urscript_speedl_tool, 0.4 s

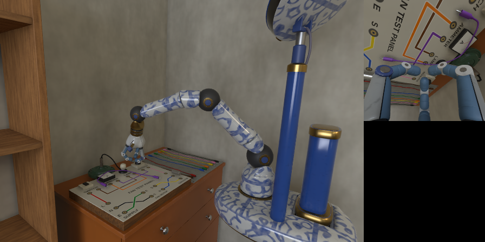R -224 392 1015, -12 97 22, -81 -23 55, 17, tips 0 -17 132, 15 8 133, -14 8 133. Base. Camera 1439, 1 18 98, 100 -4 0

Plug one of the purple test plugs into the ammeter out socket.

speedl(in_tool([-0.058, -0.042, 0.030, 0.62, 0.08, -0.28]), a=5)
rq_move(224)
set_thumb([0.000, 0.000, 0.000])
set_index([0.000, 0.000, 0.000])
set_middle([0.000, 0.000, 0.000])
set_base([0.000, 0.000, 0.000])
